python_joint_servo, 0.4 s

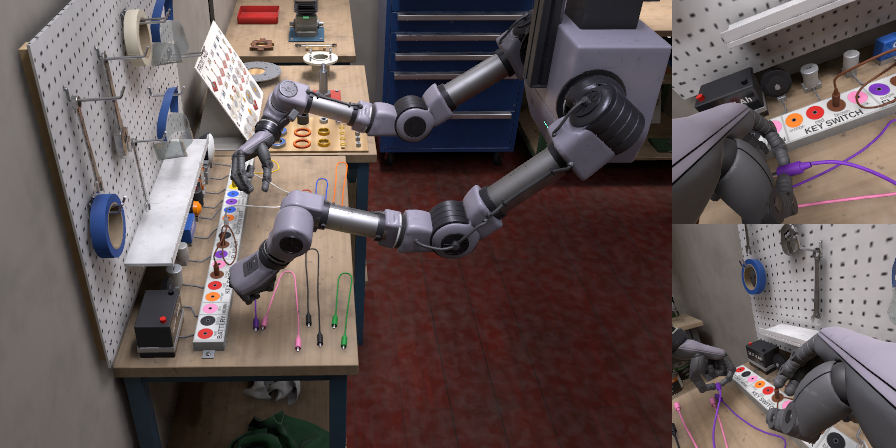R joints 50 -3 58 54 -76 -12, 691 -40 178, -18 69 -70, 87 44 21, 22, tips 15 28 124, 22 66 125, 5 65 125, -11 40 66, -27 38 60. L joints 40 -3 63 7 -72 13, 684 197 62, -9 -29 -95, -99 -10 13, 1, tips 15 -34 108, 22 -55 109, 5 -45 63, -12 -42 56, -28 -40 51. Torso joints 523. Base. Camera 540 1329 1000, -2 -83 -56, -100 2 0
right.servo_j([0.872, -0.053, 1.009, 0.943, -1.319, -0.218])
right.gripper.move(0.022)
right.move_thumb(0.015, 0.028, 0.124)
right.move_index(0.022, 0.066, 0.125)
right.move_middle(0.005, 0.065, 0.125)
right.move_ring(-0.011, 0.040, 0.066)
right.move_little(-0.027, 0.038, 0.060)
left.servo_j([0.703, -0.053, 1.105, 0.125, -1.254, 0.233])
left.gripper.move(0.001)
left.move_thumb(0.015, -0.034, 0.108)
left.move_index(0.022, -0.055, 0.109)
left.move_middle(0.005, -0.045, 0.063)
left.move_ring(-0.012, -0.042, 0.056)
left.move_little(-0.028, -0.040, 0.051)
torso.move(0.523)
base.move(0.000, 0.000, 0.000)

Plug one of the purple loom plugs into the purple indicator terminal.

right.move_index(0.022, 0.065, 0.125)
right.move_little(-0.028, 0.037, 0.060)
left.servo_j([0.810, -0.166, 1.011, 0.244, -1.395, 0.511])
left.gripper.move(0.000)
left.move_thumb(0.017, -0.040, 0.106)
left.move_index(0.022, -0.050, 0.106)
left.move_little(-0.027, -0.039, 0.052)
